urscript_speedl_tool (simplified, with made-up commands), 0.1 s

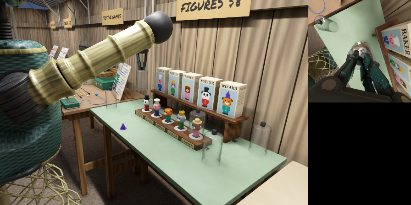R -73 192 1285, 0 100 0, 100 0 -6, 16. Base. Camera 505, 1 32 95, 100 -2 0

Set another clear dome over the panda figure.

speedl(in_tool([-0.118, 0.099, 0.103, 0.00, 0.00, 0.00]), a=5)
rq_move(236)
set_base([0.000, 0.000, 0.00])
